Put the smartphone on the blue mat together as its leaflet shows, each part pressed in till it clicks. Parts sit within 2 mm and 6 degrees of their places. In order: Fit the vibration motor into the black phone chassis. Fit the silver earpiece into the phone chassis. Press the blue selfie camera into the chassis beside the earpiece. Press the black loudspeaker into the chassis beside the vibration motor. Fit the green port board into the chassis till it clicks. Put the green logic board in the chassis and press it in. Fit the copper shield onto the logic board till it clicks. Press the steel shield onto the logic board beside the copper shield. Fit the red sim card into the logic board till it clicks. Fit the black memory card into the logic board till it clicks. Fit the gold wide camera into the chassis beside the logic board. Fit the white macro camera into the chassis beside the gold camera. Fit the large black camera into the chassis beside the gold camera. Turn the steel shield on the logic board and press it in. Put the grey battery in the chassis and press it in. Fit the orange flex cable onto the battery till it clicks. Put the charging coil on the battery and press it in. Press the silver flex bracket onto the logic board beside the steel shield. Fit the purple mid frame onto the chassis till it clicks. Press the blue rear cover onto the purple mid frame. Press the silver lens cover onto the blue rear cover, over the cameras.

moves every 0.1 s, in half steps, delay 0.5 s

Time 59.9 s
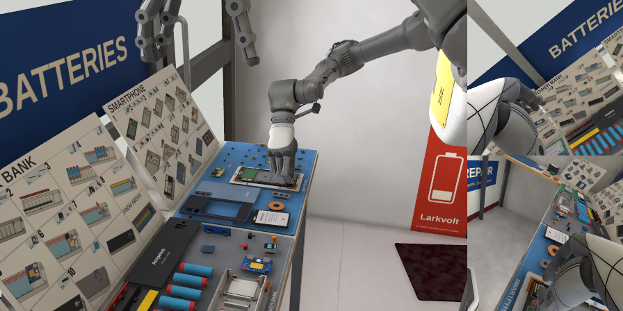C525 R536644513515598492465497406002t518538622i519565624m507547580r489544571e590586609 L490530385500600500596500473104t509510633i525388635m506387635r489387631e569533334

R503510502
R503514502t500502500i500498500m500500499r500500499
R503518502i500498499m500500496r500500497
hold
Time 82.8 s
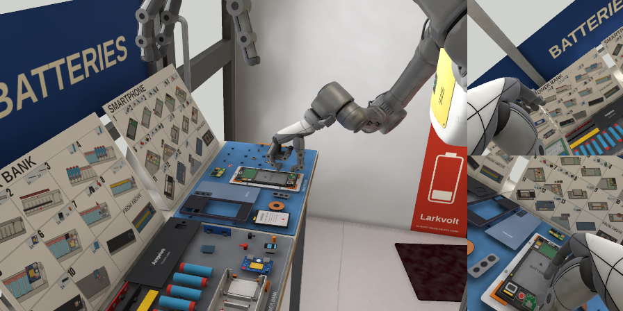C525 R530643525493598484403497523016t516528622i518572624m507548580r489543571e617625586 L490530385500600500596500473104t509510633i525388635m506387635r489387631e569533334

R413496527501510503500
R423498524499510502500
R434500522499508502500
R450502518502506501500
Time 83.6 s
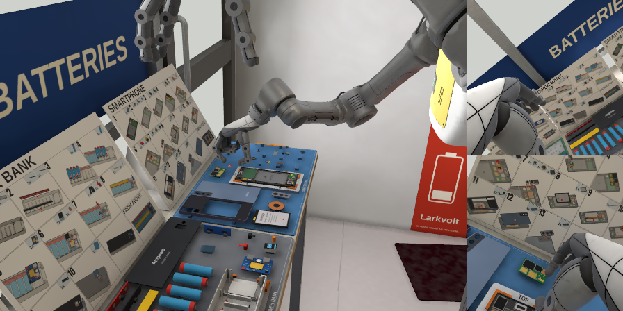C525 R495642535493598484406499535020t516526623i517576624m507548580r489543571e595618582 L490530385500600500596500473104t509510633i525388635m506387635r489387631e569533334

hold
R501500498
R498504492
R496508483501502503500
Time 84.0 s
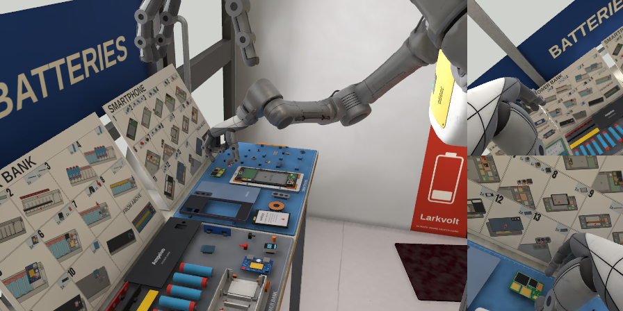C525 R489643538492599485407498537020t516526623i517576624m507548580r489543571e590616580 L490530385500600500596500473104t509510633i525388635m506387635r489387631e569533334

R496512481
R496514483
R498512492
R501510498
R502508501e499498502
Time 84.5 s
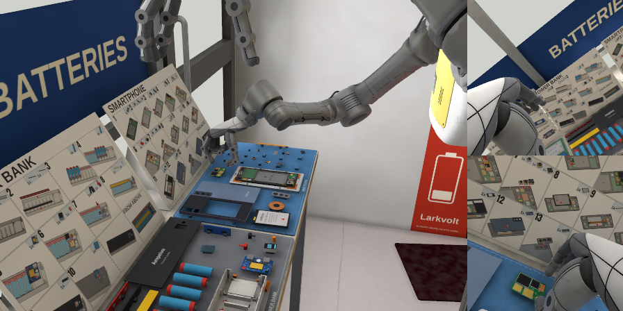C525 R488644536492598485407498537020t516526623i517576624m507548580r489543571e590617580 L490530385500600500596500473104t509510633i525388635m506387635r489387631e569533334

R502506501
hold
hold
Rt500502500i500498500
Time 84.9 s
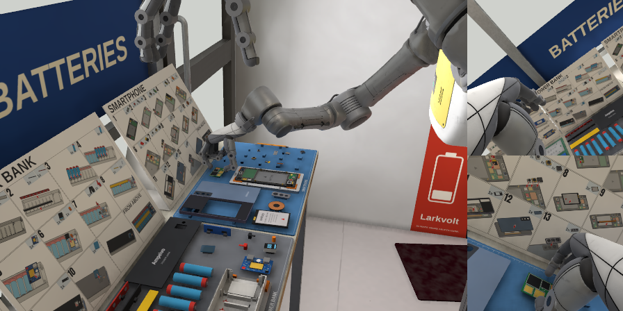C525 R487647533491598485408497538020t516526623i517576624m507548580r489543571e589618577 L490530385500600500596500473104t509510633i525388635m506387635r489387631e569533334

R503500502t501505500i501495500
Rt500503499i500497499m500499499r500500499
Rt500501500i500499500m500499500r500500501
Rt500501500i500499500r500500501
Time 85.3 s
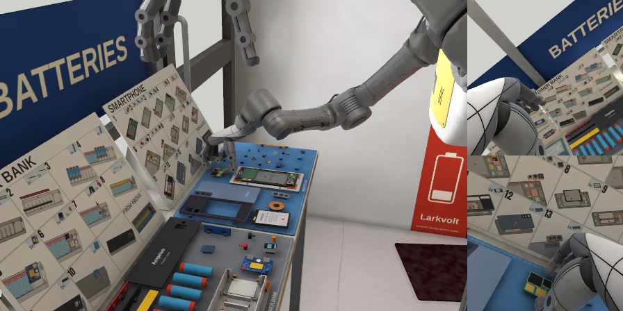C525 R487648533491598485408497538020t516526623i517576624m507548580r489543571e590618577 L490530385500600500596500473104t509510633i525388635m506387635r489387631e569533334

Rt500504500i500497500m500500499r500500499
Rt500504499m500500497r500500497
R502496501m500500496
R502496501t500503499i500497499r500500497
R502496501m500500497r500500497
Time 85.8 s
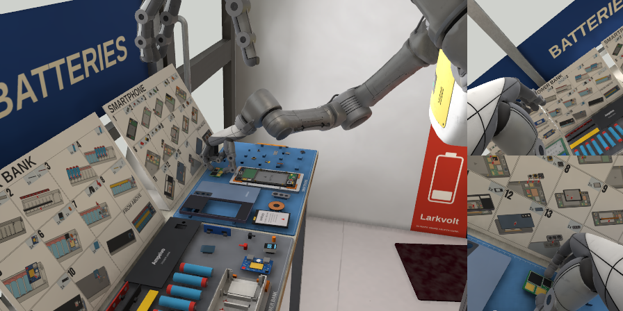C525 R487648533491598485408497538015t516529622i518572623m507547580r489543572e590618577 L490530385500600500596500473104t509510633i525388635m506387635r489387631e569533334

R502494501r500501497
R502490501m500501498
R504488500
R504488500
R502488501
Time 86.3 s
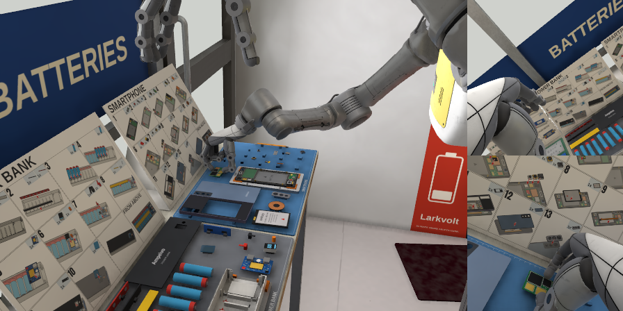C525 R487648533491598485408497538012t516531622i518571624m507547576r489543569e590618577 L490530385500600500596500473104t509510633i525388635m506387635r489387631e569533334

R502486501
R502484501
hold
hold
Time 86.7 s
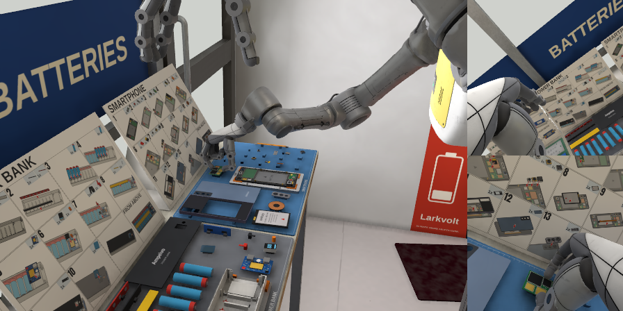C525 R487647533491598485408497538013t516531622i518571624m507547574r489544566e589618577 L490530385500600500596500473104t509510633i525388635m506387635r489387631e569533334

hold
R517498499
R533498497500498500500
R552498493500496500500
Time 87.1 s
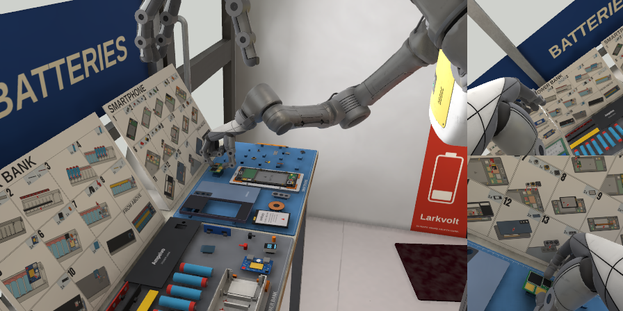C525 R487644533491598485408497538013t516531622i518571624m507548574r489544566e589617577 L490530385500600500596500473104t509510633i525388635m506387635r489387631e569533334

R566498490498494499500e539514518
R574500488498492499500e544514521
R574502488500492500500e544514517
R560504491500494500500e537512509
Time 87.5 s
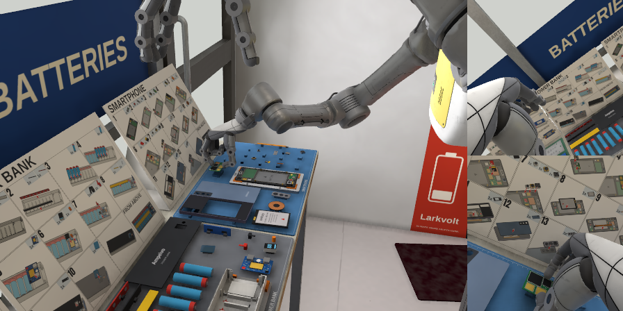C525 R488644533491598485408497538013t516531622i518571624m507548574r489544566e589617577 L490530385500600500596500473104t509510633i525388635m506387635r489387631e569533334

R542506494499496497500e526508507
R524508496
R510508499
R503508502
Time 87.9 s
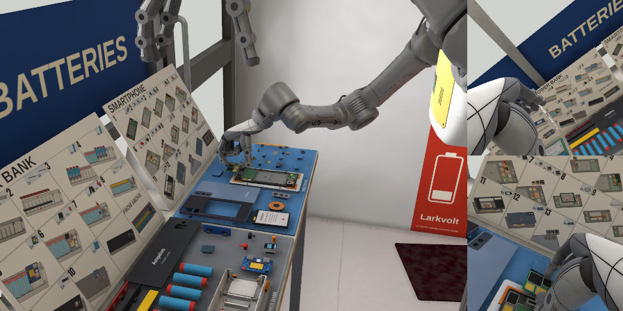C525 R500644531491598484406497534012t516531622i518571624m507548574r489544566e598620581 L490530385500600500596500473104t509510633i525388635m506387635r489387631e569533334

R502508501
hold
hold
Rt500501500i500500499m500500501r500500501
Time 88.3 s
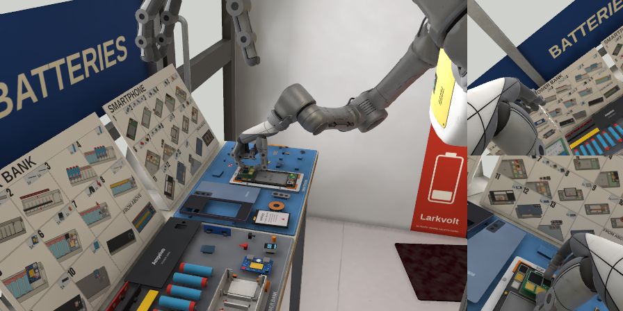C525 R509645529492598484405498532012t517531622i518570623m507548574r489544566e604622582 L490530385500600500596500473104t509510633i525388635m506387635r489387631e569533334

Rt499496500i499504500m500499504r500499504
Rt499493500i499507500m500500506r500499505
Rt499493500i499507501m500500505r500499504
Rt499494500i499507501
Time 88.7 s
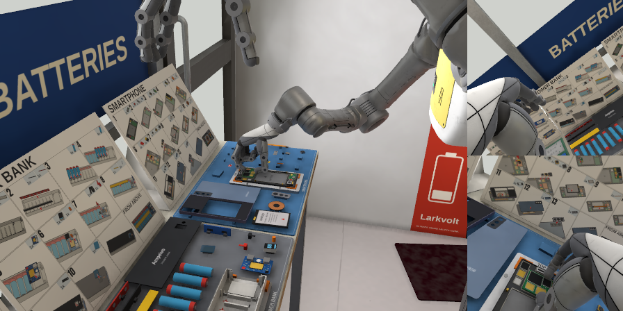C525 R510647529493598484405498531012t516531622i518570623m507548574r489544566e605623582 L490530385500600500596500473104t509510633i525388635m506387635r489387631e569533334

Ri499505501r500500501
Rt500499500i499505501
hold
Rt500501500i499504501
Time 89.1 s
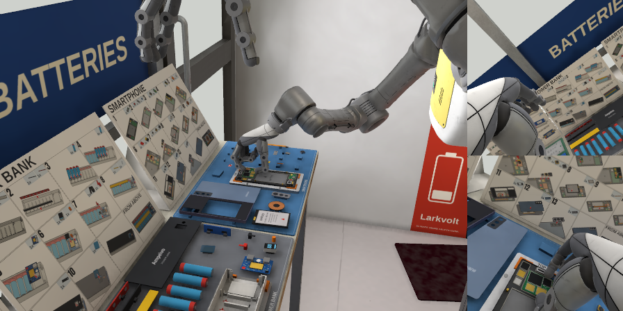C525 R510647529493598484405498531017t516527622i518574623m507547578r489543570e605623582 L490530385500600500596500473104t509510633i525388635m506387635r489387631e569533334

R503496502i499504502
R503492502
R502486504i500500501
R505482510i500497499
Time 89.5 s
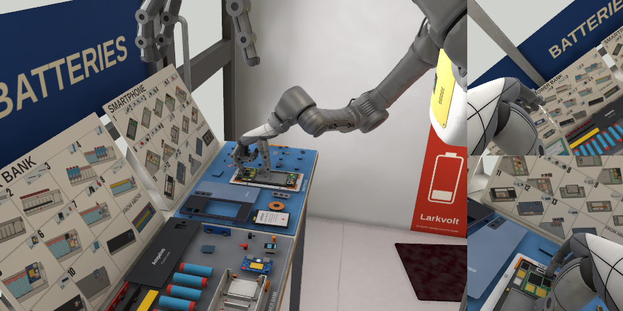C525 R510647529493598484405498531023t515523622i517577623m507547580r489543571e605623582 L490530385500600500596500473104t509510633i525388635m506387635r489387631e569533334

R508480517i501497499
R509486520
R507492519i500499500
R505496510
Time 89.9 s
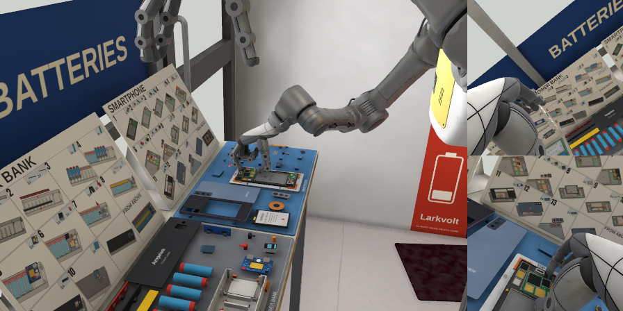C525 R510646529493598484405498531024t515524622i516581625m507547580r489543571e605623582 L490530385500600500596500473104t509510633i525388635m506387635r489387631e569533334

hold
hold
R501500498t500501501i500498500
R500500496t501504501i501495500
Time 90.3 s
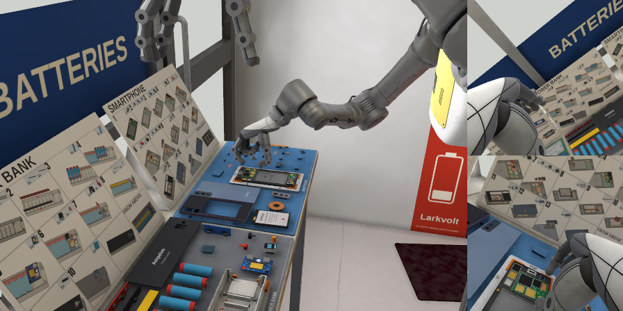C525 R511643532493598484405498532023t515524622i517578624m507547580r489543571e605622585 L490530385500600500596500473104t509510633i525388635m506387635r489387631e569533334

R500502493501500503500t501505500i501495500
R498502492t501505500i501495500
R498504489t501505500i500495500
R497502486t501505500i500495500
R499504487t501505500i501495500
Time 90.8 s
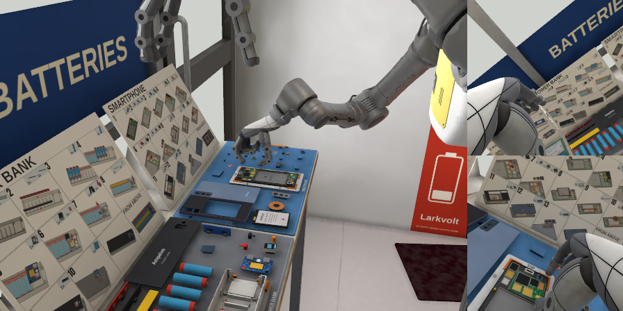C525 R511643533493598484405498531022t515524622i517577624m507547580r489543571e606621585 L490530385500600500596500473104t509510633i525388635m506387635r489387631e569533334

R498506492501500503500t501505500i501495500
R499506494t501505500i501495500
R500506496t501505500i500495500
R501504498t500502499i500498499
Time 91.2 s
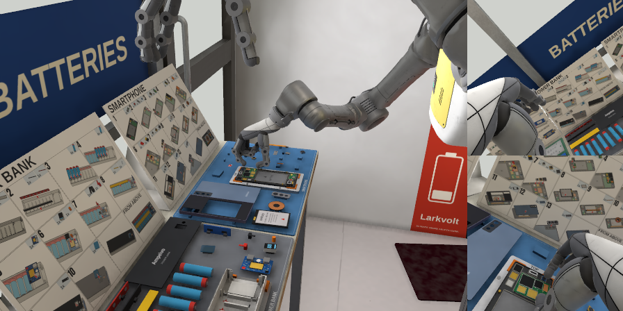C525 R510643531492598484405497531013t516530622i518571624m507547580r489543571e605622584 L490530385500600500596500473104t509510633i525388635m506387635r489387631e569533334

R503504499t500503499i500496498m500500498r500500498
Rt500501500i500499500m499500500r500501500
R503502502t500503499i500497499m500500499r500500499
R502504501t500502500m500500498r500500498
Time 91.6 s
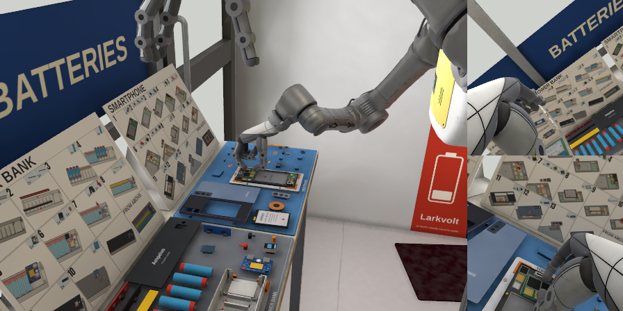C525 R509645529491598485405496531003t517537622i519564624m507547580r489543571e604623581 L490530385500600500596500473104t509510633i525388635m506387635r489387631e569533334

R502508501t500500501i500500501m500500501r500500501
R502508501t500501500i500499500m500500501r500500501
R503508502t500501500i500499500m500500499r500500499
R503512502t500500501i500501501m500500501r500500501e498498503
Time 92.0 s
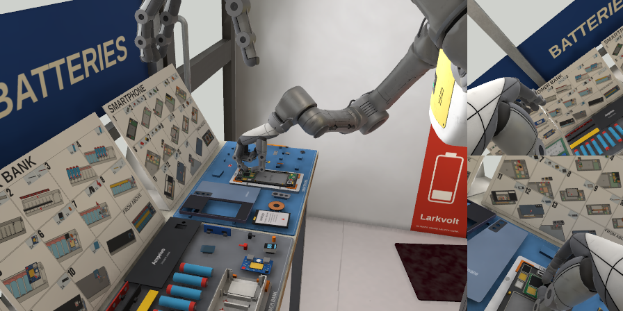C525 R509646528491598485405496531000t518539622i519561623m507547579r489543570e605623581 L490530385500600500596500473104t509510633i525388635m506387635r489387631e569533334

R503514502t500499501i500502502
R503518502t500501500i500500501r500500501
R502520501i500499500m500500498r500500498
R502522501m500500497r500500497
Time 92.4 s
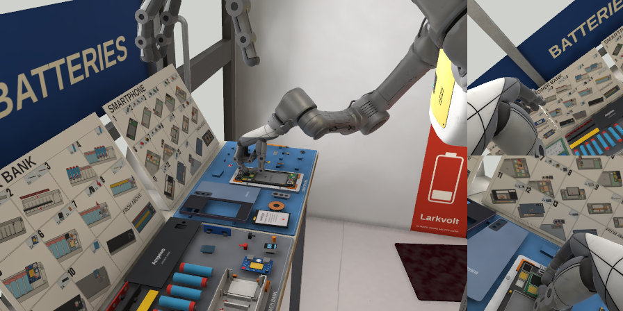C525 R509647528490598485405496531000t518541622i519560623m507547579r489544571e605624581 L490530385500600500596500473104t509510633i525388635m506387635r489387631e569533334

R503520502m500500496r500500497
Rm500500497r500500497
hold
hold
